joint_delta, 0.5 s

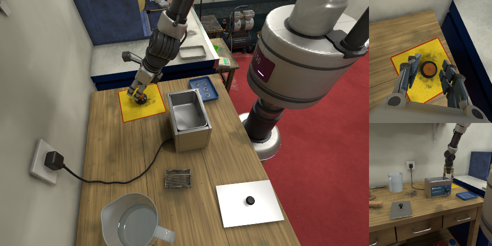R joints -6 61 90 97 -19 116, 659 -18 73, 45 -28 -85, -53 -85 0, 56. Torso joints 158. Camera 588 541 595, -12 -56 -82, -98 21 0

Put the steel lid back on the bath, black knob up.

R405346659450458581492
